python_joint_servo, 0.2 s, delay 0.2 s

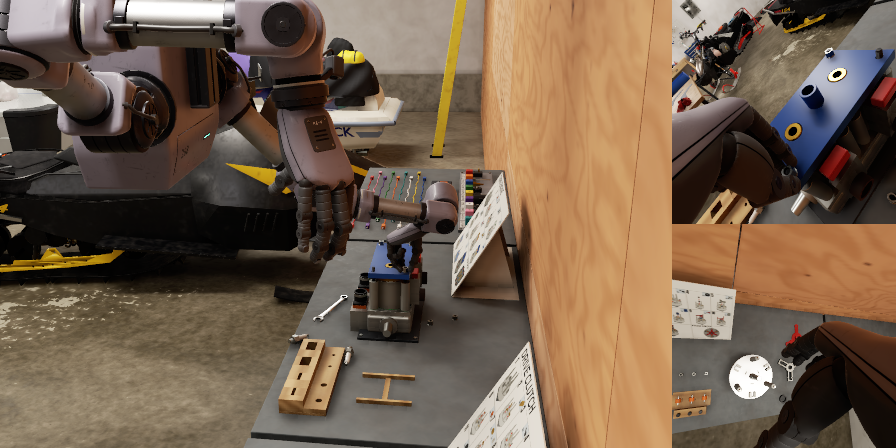R joints 1 118 97 -71 82 -137, 377 -456 1452, -40 23 -89, 71 -54 -46, 96, tips 15 -12 123, 26 105 124, 5 106 125, -16 106 122, -40 102 103. L joints 32 16 45 -7 -109 144, 432 498 993, 0 0 -100, 92 -39 0, 9, tips 14 -31 125, 21 -55 127, 5 -54 126, -11 -40 66, -27 -38 59. Torso joints 698. Base. Camera 559 -1317 1753, -15 93 -33, 99 16 -2
right.servo_j([0.012, 2.064, 1.697, -1.232, 1.431, -2.397])
right.gripper.move(0.096)
right.move_thumb(0.015, -0.012, 0.123)
right.move_index(0.026, 0.105, 0.124)
right.move_middle(0.005, 0.106, 0.125)
right.move_ring(-0.016, 0.106, 0.122)
right.move_little(-0.040, 0.102, 0.103)
left.servo_j([0.557, 0.281, 0.789, -0.127, -1.907, 2.518])
left.gripper.move(0.009)
left.move_thumb(0.014, -0.031, 0.125)
left.move_index(0.021, -0.055, 0.127)
left.move_middle(0.005, -0.054, 0.126)
left.move_ring(-0.011, -0.040, 0.066)
left.move_little(-0.027, -0.038, 0.059)
torso.move(0.698)
base.move(0.000, 0.000, 0.000)

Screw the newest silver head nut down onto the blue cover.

left.servo_j([0.231, 0.258, 1.252, -0.379, -1.642, 1.794])
left.gripper.move(0.000)
left.move_thumb(0.016, -0.049, 0.120)
left.move_index(0.020, -0.045, 0.122)
left.move_middle(0.005, -0.050, 0.123)
left.move_ring(-0.011, -0.040, 0.063)
left.move_little(-0.027, -0.038, 0.057)
